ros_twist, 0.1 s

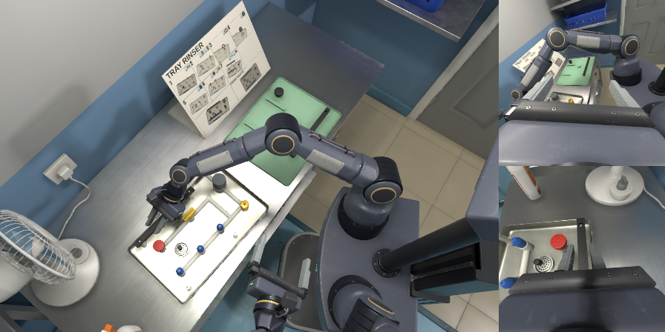R 717 44 83, 36 65 -67, 87 -48 0, 29. L 321 99 376, -9 -94 -34, -92 21 -34, 110. Camera 390 261 1217, 6 -39 -92, -98 -20 2

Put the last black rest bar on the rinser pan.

right_twist: {linear: {x: -0.089, y: -0.094, z: 0.105}, angular: {x: 0.00, y: 0.00, z: 0.00}}
right_gripper: {position: 0.032}
left_twist: {linear: {x: 0.000, y: 0.000, z: 0.000}, angular: {x: 0.00, y: 0.00, z: 0.00}}
left_gripper: {position: 0.110}
